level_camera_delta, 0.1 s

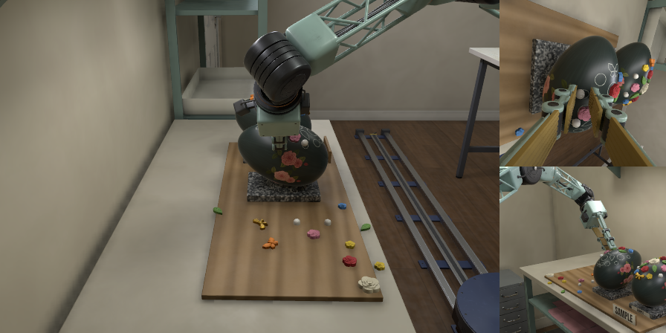R 68 389 985, 7 66 75, 0 -75 66, 23. Base. Camera 1446, 0 43 90, 100 1 0

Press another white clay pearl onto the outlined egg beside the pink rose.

R500500501500500500493 B500500500
